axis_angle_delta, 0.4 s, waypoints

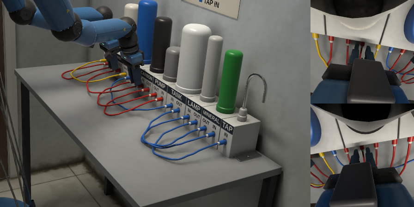R 607 8 70, 26 0 -96, 0 -100 0, 22. L 606 202 69, 26 1 -97, 1 -100 0, 22. Base. Camera -262 -1460 684, 51 77 -38, 85 -52 9

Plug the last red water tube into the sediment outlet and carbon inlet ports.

right position: -8.5 0.0 5.5; rotation: -0.71 0.24 -0.66 0.1
left position: -8.4 0.1 5.5
base: 0.0 0.0 0.0
